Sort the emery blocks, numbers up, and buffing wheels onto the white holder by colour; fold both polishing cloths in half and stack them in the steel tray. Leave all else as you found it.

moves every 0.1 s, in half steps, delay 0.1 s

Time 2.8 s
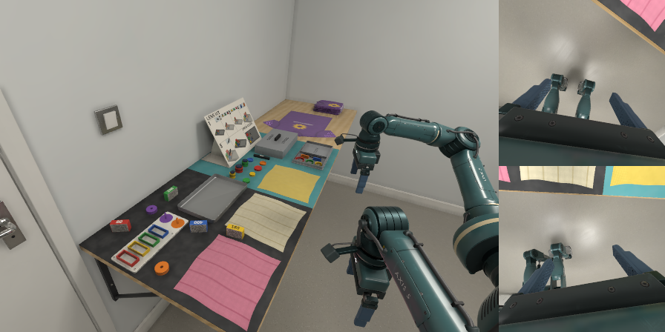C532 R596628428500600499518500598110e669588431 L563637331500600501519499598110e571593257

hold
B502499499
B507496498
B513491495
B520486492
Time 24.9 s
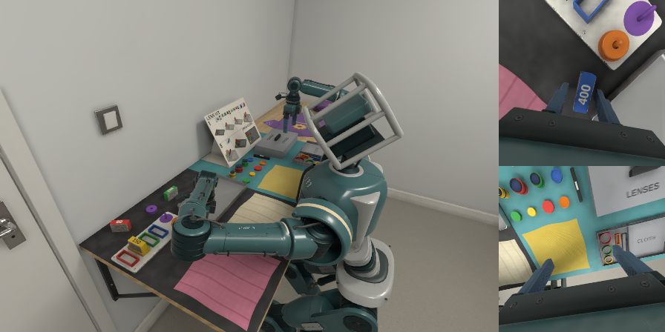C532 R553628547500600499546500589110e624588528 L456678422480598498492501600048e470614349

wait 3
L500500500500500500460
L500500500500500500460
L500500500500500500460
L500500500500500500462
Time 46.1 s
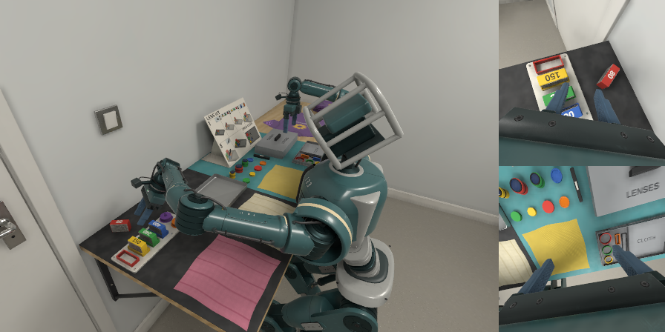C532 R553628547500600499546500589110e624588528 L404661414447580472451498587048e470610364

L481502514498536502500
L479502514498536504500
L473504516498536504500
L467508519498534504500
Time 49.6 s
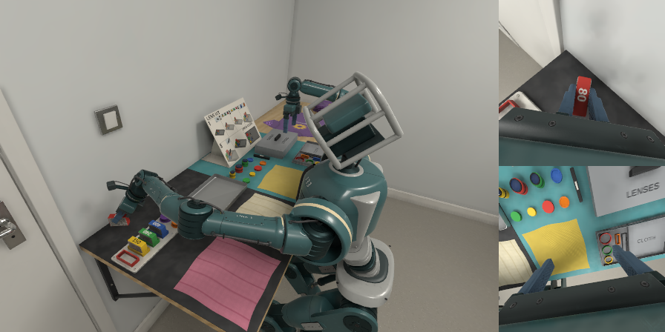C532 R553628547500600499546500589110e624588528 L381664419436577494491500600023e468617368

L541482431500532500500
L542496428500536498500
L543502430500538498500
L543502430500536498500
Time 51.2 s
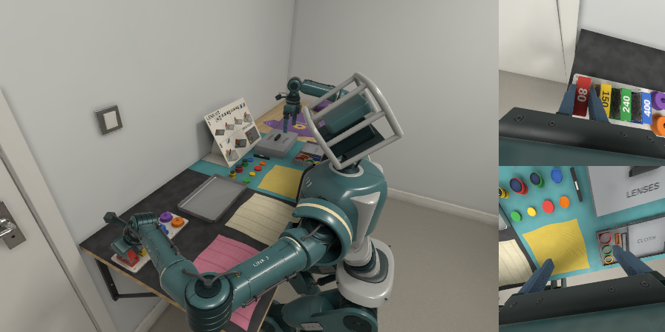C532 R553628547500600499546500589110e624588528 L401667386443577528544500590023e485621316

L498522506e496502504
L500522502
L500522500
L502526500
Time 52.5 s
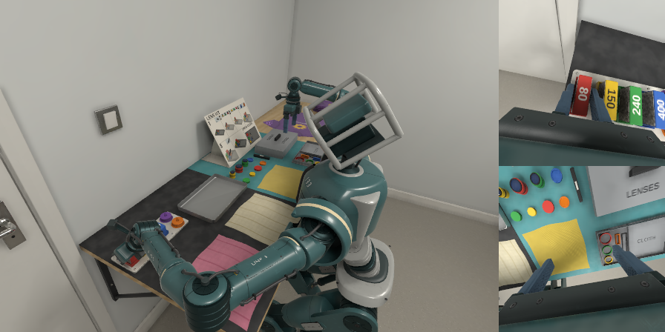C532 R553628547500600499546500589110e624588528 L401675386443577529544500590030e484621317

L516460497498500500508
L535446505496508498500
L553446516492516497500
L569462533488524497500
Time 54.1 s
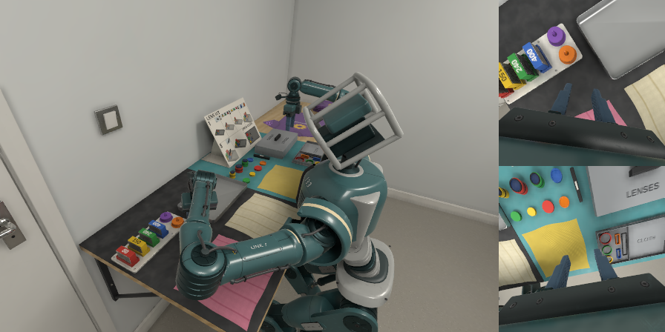C532 R553628547500600499546500589041e624588528 L457660417476593529594515531038e480610325

L580498548484534495500e479470562
L580500546483534493500e481468568
L580500548485534493500e484470572
L580500548486534495500
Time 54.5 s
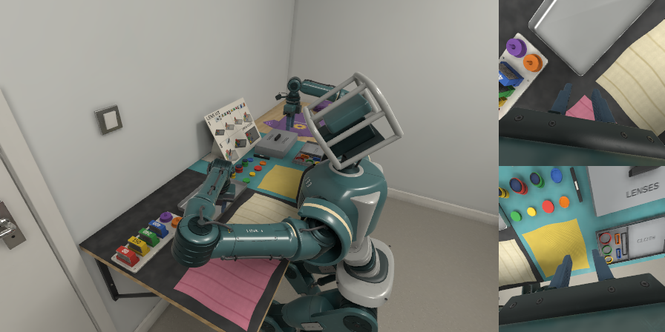C532 R553628547500600499546500589038e624588528 L475659427486596523599514504038e476604338

L580500546486534495500
L578502546484534495500
L578502546483532493500
L580502548485532493500
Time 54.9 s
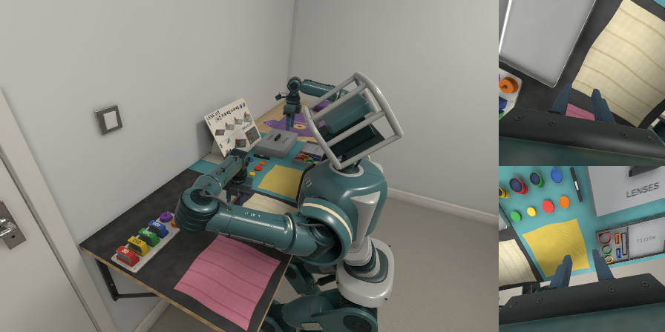C532 R553628547500600500546500589038e624588528 L492660437494599513597509478038e473599356

L580502546486534495500e510486594
L580502548486534495500e518486597
L580502548486530495500e522492599
L570506543490520497500e523498584
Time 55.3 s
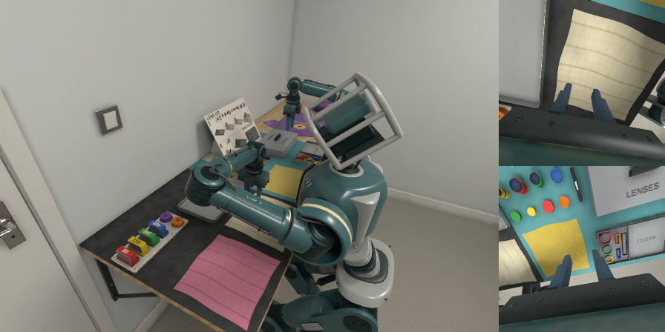C532 R553628547500600499546500589038e624588528 L509660448500600503589502455038e475597377

L555510536496512498500e519500563
L532508520
L513502507
hold
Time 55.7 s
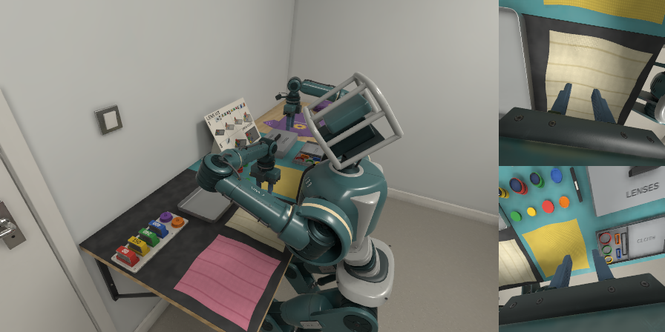C532 R553628547500600499546500589038e624588528 L519661454501600499585499448038e479596391

hold
hold
B499504500
B498510501
B497517501
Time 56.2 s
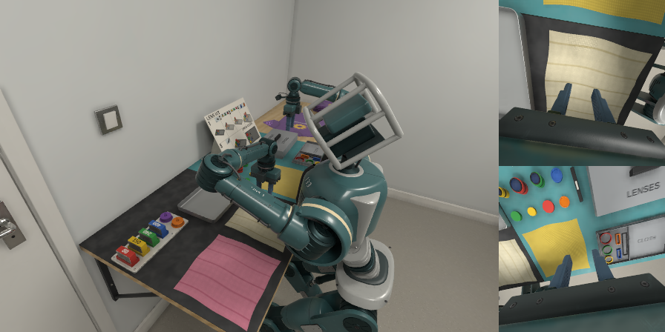C532 R553628546500600499546501589038e624588527 L519661453501600499585499448038e479596390

B496523502
B495528502
B495531503
B494534503
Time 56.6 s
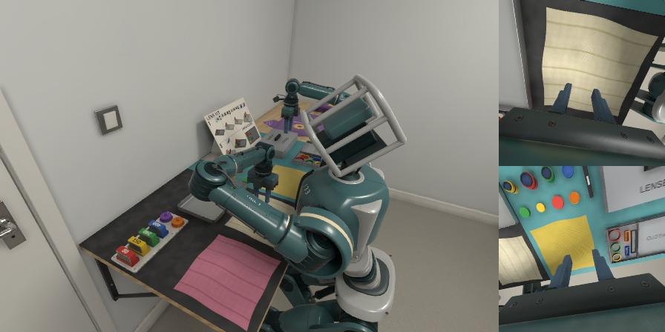C532 R549628536500600499545500589038e620588519 L515661442501600500586499448038e476596381

B494535503
B494534502
B495531502
B495528502
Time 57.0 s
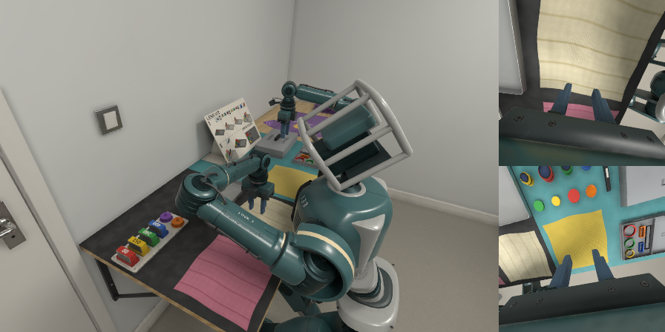C532 R543628521500600500545500589038e615588505 L510661428501600500586499449038e472596366

B496523502
B497517502
B499511501
hold
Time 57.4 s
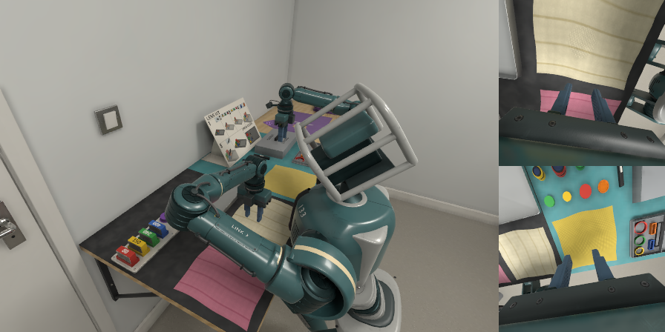C532 R539627512500600500544500590038e611588495 L507661418501600500586499450038e469596355

hold
hold
hold
hold
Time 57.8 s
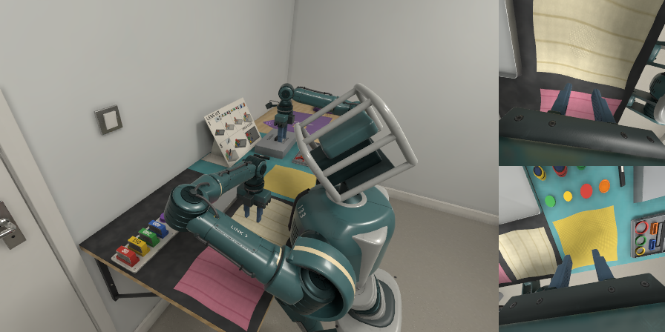C532 R539628512500600499544500590038e610588494 L507661418501600500586499449038e468596354

E497501
E478507
E448517
E416527
E396534
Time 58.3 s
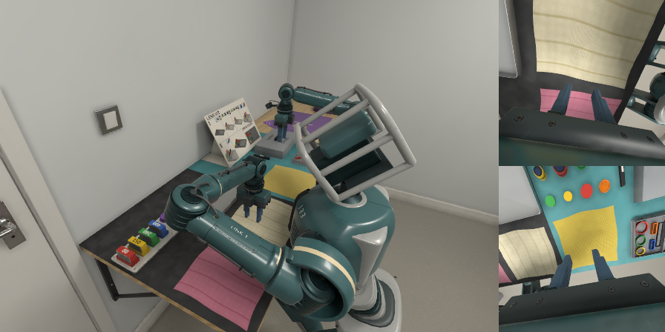C532 R539628512500600499544500590038e610588494 L507661418501600500586499450038e468596354

E397534
E418527
hold
hold
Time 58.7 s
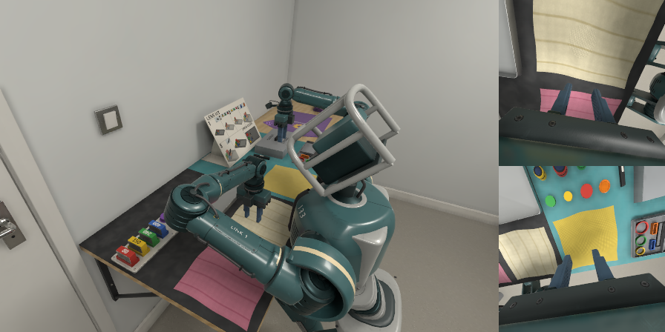C532 R539628512500600499544500590038e610588494 L507661418501600500586499449038e468596354

hold
hold
hold
hold
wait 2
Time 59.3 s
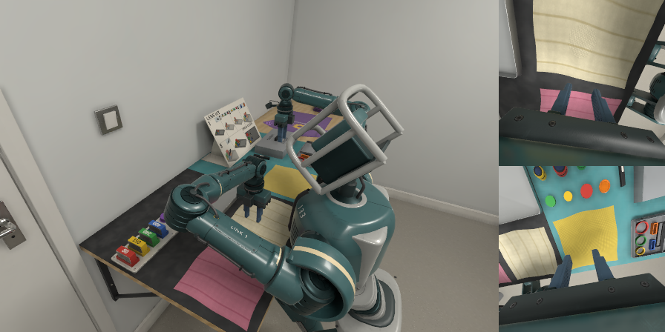C532 R539628512500600499544500590038e610588494 L507661418501600500586499449038e468596354

R501500502
R504502502
R508504501498500501500
R511506502e513506498
R514508505500500503500e516504495
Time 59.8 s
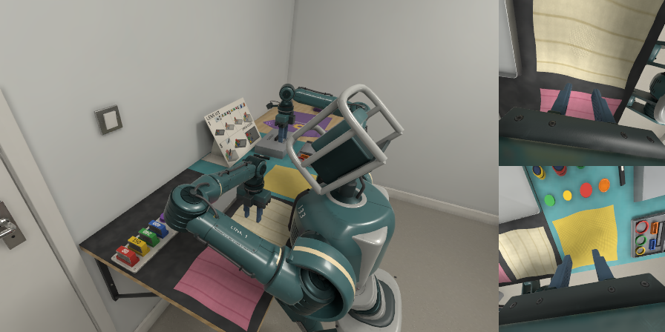C532 R540628512500600499544501590038e611589495 L507661418501600500586499450038e468596354

R516510505498500504500e520510497
R518512504495500504500e522514499
R520516503495498504500e523518501
R521520502495498504500e524522499
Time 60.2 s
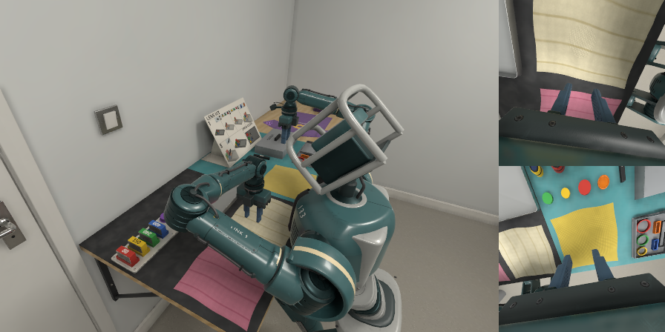C532 R544631513497600497544504590038e615591494 L507661418501600500586499450038e468596354

R521522502496496505500e527526500
R519526499495496506500e527528500
R516528495492494506500e526530501
R512532493492492506500e520532503
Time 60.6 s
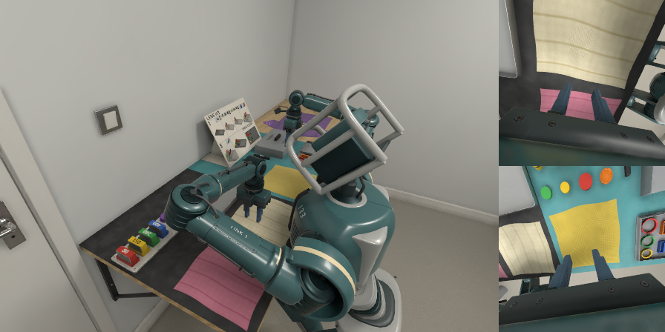C532 R548636513493599493541510591038e621596494 L507661418501600500586499449038e468596354

R510534490493490508500e521536502
R507536485492488509500e520540503
R500538480492486509500e515544507
R492538476492484509500e509544508
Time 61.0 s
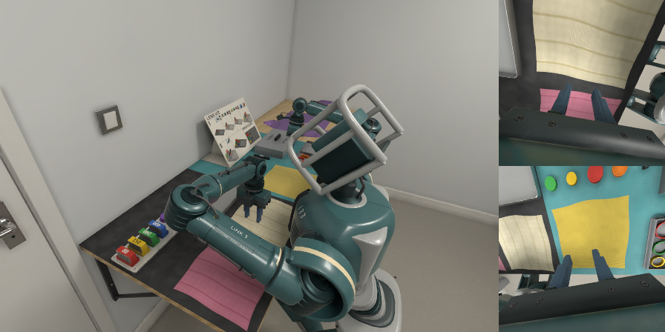C532 R550643510488598486533518593038e626604495 L507661418501600500586499449038e468597354

R486538471492482509500e501546512
R482536466490478510500e497544512
R477534462493476510500e492544513
R471532457493474510500e486540515
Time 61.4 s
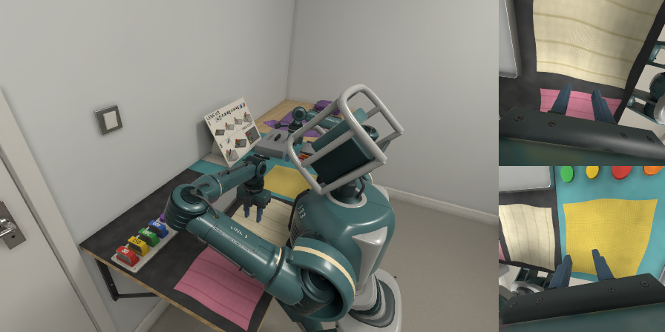C532 R547651504484596477517526595038e627614497 L507661418501600500586499450038e468596354

R468528454496470511500e483542517
R466524450497468510500e477534517
R465520446497468510500e473526517
R465516446499466508500
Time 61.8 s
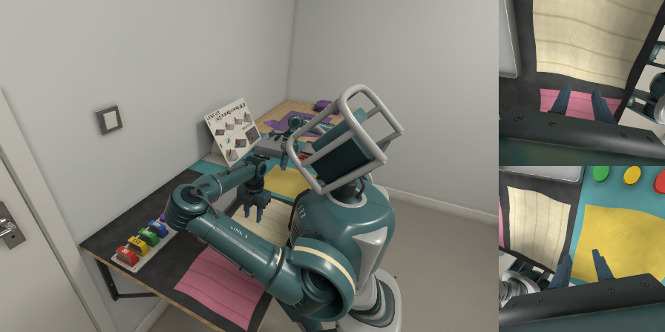C532 R540657493482594471494529596038e623622500 L507662418501600500586499450038e468596354

R467512445502466509500
R470510445504466509500e465512516
R472508446506464508500e463500514 Le500496500
R476506448508464507500e462492513 Le500500500
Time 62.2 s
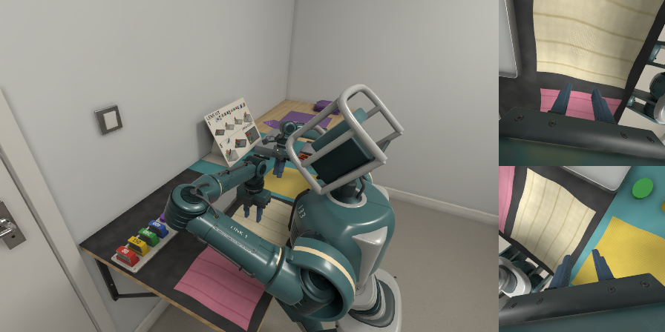C532 R533659482484593468469526591038e615626504 L507661418501600500586499450038e468596354

R478504447509462506500e457488512
R482502446514460505500e455480513 Le500502500
R488502457514466502500e464476509
R494502465514470502500e470476507
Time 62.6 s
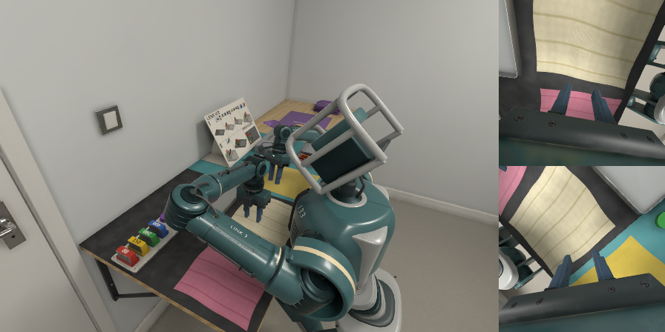C532 R529660471489595472445518582038e607624506 L507662418501600500586499449038e468596354

R497502470513472501500e474472505
R501502474513474501500e477472502
R505502479514476499500e477468499
R505502484514478499500e484466499
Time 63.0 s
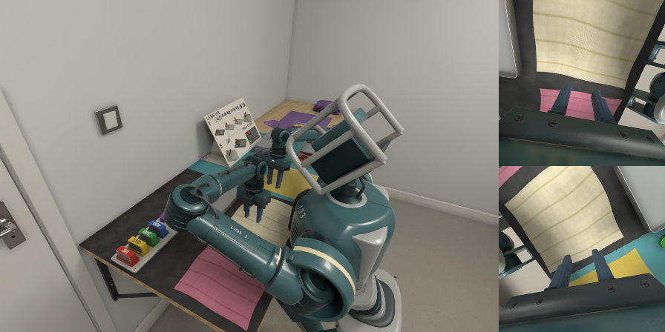C532 R529660465493598479430510570038e601618507 L507661418501600500586499450038e468596354

R507502490513480498500e488464497
R510502493513482498500e489468496
R509502496513484498500e492470496
R509502498512486499500e495472494
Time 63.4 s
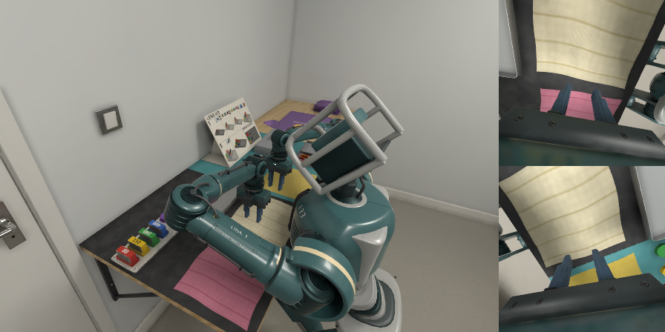C532 R531661463497599489420504560038e598611507 L507661418501600500586499450038e468596354

R509502498510490497500e496474495
R510500500509492498500e497478492
R508500501508492497500e499480496
R507500502506494498500
